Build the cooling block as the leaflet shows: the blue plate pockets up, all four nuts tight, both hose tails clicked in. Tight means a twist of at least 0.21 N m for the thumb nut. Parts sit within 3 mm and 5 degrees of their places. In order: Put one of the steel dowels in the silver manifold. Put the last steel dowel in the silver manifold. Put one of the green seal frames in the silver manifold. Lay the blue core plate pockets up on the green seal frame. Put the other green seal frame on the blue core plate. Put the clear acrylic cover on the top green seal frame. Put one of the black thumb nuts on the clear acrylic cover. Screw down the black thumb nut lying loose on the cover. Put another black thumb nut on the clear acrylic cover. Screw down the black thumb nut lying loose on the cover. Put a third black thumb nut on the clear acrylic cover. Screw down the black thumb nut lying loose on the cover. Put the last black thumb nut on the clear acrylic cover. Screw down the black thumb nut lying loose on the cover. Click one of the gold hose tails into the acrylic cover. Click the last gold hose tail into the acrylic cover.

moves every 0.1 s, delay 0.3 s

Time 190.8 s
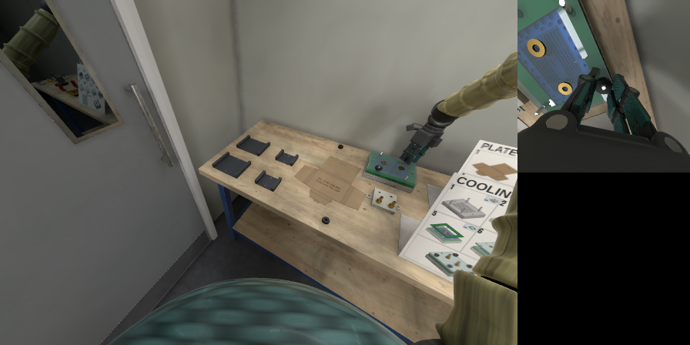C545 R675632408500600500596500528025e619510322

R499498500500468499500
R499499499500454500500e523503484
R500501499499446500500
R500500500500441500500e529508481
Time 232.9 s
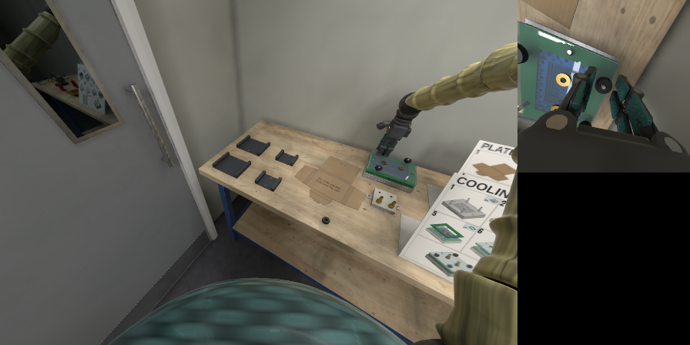C545 R651632422500600500535500594035e620513323

R499500500500443500500e523514488
R499499500500444500500
R500499500501444500500
R499499500501443500500e519514490
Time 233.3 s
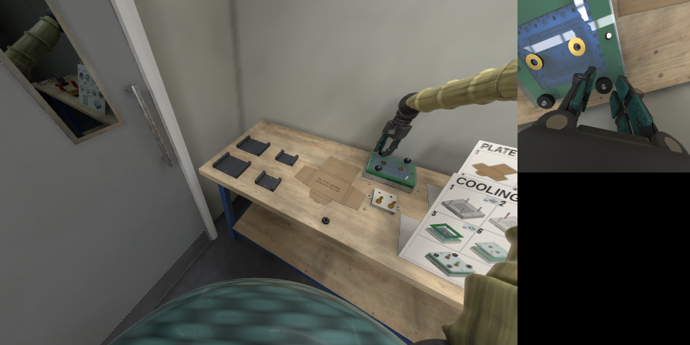C545 R651632422500600500450500587035e631518318

R499500499500443500500
R499500499500445499500e515514492
R499500500500445499500
R499499500500446500500
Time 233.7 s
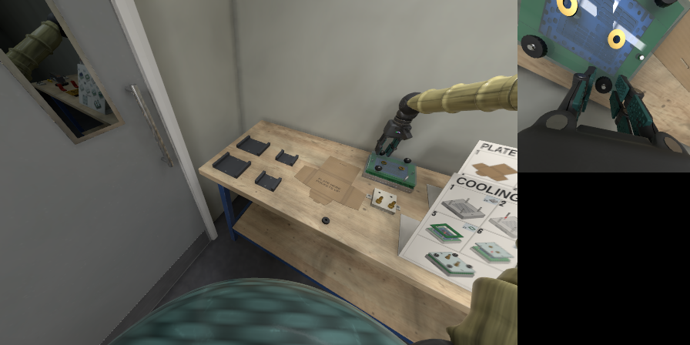C545 R651632423500600500402500520035e640524313

R499499500500447500500e513515494
R499500500500449500500
R500500499500457500500
R499499500500467500500
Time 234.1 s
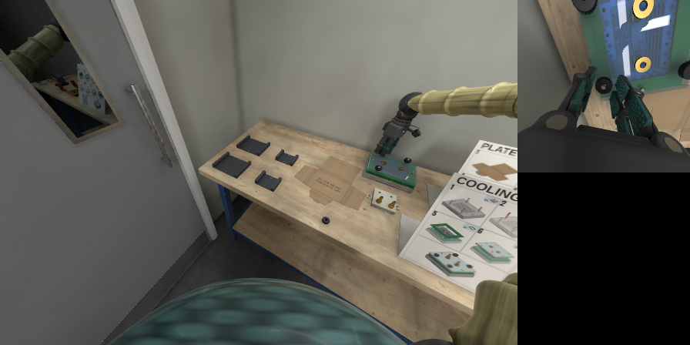C545 R651632423500600500419500441035e646529311

R499499499500483500500
hold
hold
hold
